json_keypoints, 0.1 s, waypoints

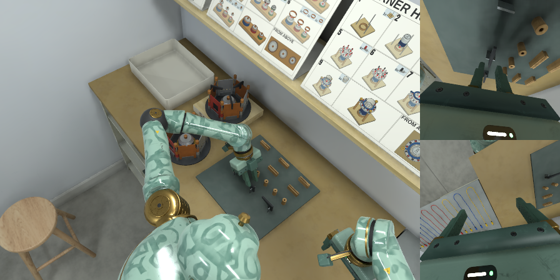R 402 -89 323, 0 0 -100, 0 100 0, 110. L 418 330 80, 8 -43 -90, 98 18 0, 25. Base. Camera 21 -150 1169, 25 53 -81, 90 -45 -1
{"right": {"points": [402.4, -88.8, 443.1, 401.9, -153.8, 323.1, 401.9, -23.8, 323.1]}, "left": {"points": [408.7, 381.6, 188.1, 440.2, 334.5, 80.0, 396.0, 326.3, 80.1]}, "base": [0.0, 0.0, 0.000]}

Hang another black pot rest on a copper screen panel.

{"right": {"points": [401.7, -88.6, 443.4, 401.5, -153.7, 323.4, 401.5, -23.7, 323.3]}, "left": {"points": [408.8, 381.4, 172.3, 440.2, 335.0, 63.9, 396.0, 326.5, 64.0]}, "base": [0.2, -0.4, 0.000]}
